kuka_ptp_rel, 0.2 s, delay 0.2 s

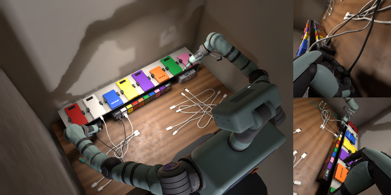R joints 41 54 -16 93 120 -102 -16, 498 -267 1046, 8 -2 -100, 25 97 0, 61, tips 13 -11 103, 13 89 104, 5 37 62. L joints 42 35 -8 39 105 -95 -83, 547 350 832, 22 0 -97, -1 100 0, 6, tips 18 -27 91, 16 -53 93, 6 -38 53. Torso joints 318. Base. Camera -61 446 2074, 44 -32 -84, -56 -83 2

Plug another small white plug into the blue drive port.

R: GRIP(60.5)
L: PTP_REL {A1 -3.01, A2 2.57, A3 -0.87, A4 12.51, A5 6.21, A6 -7.33, A7 6.93}
L: GRIP(9.8)
L: SET_index({index_x -0.6, index_y 1.2, index_z 0.2})
L: SET_middle({middle_x 0.0, middle_y 0.2, middle_z 1.3})
